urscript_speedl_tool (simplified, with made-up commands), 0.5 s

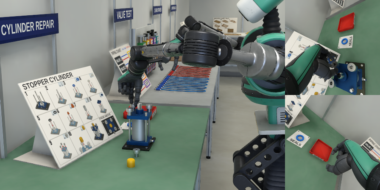R 113 294 1867, 0 100 0, -98 0 21, 23, tips 15 20 124, 15 73 125, 6 44 75, -10 40 66, -22 39 60. L -33 370 1533, -1 100 -1, 41 0 -91, 16, tips 15 -25 124, 16 -68 126, 6 -44 71, -10 -41 64, -22 -40 57. Base. Camera 525, 0 22 98, 100 0 0

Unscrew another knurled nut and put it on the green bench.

right: speedl(in_tool([0.000, 0.000, 0.000, 0.00, 0.00, 0.00]), a=5)
right: rq_move(195)
right: set_thumb([0.000, 0.000, 0.000])
right: set_index([0.000, 0.000, 0.000])
right: set_middle([0.000, 0.000, 0.000])
right: set_ring([0.000, 0.000, 0.000])
right: set_little([0.000, 0.000, 0.000])
left: speedl(in_tool([0.001, -0.001, 0.000, -0.01, -0.01, 1.92]), a=5)
left: rq_move(213)
left: set_thumb([0.000, 0.000, 0.000])
left: set_index([0.000, 0.000, 0.000])
left: set_middle([0.000, 0.000, 0.003])
left: set_ring([0.000, 0.000, 0.000])
left: set_little([0.002, 0.001, 0.002])
set_base([0.000, 0.000, 0.000])
